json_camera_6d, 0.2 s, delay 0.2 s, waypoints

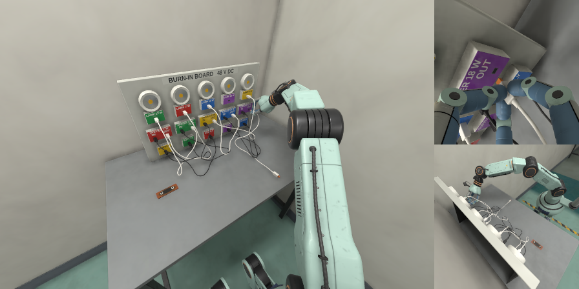R 218 -201 861, -41 13 90, 37 93 4, 6, tips 0 -8 142, 12 3 144, -12 3 144. Base. Head -31 39. Camera 1344, 0 -78 -63
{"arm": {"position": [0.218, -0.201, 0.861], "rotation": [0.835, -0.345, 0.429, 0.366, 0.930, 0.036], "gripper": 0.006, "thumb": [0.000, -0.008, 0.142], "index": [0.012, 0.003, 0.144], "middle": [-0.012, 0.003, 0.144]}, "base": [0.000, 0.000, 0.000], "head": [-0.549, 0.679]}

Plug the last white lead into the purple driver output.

{"arm": {"position": [0.215, -0.205, 0.869], "rotation": [0.839, -0.324, 0.437, 0.328, 0.942, 0.068], "gripper": 0.011, "thumb": [0.000, 0.004, 0.134], "index": [-0.016, -0.006, 0.123], "middle": [0.016, -0.006, 0.123]}, "base": [0.000, 0.000, 0.000], "head": [-0.535, 0.686]}
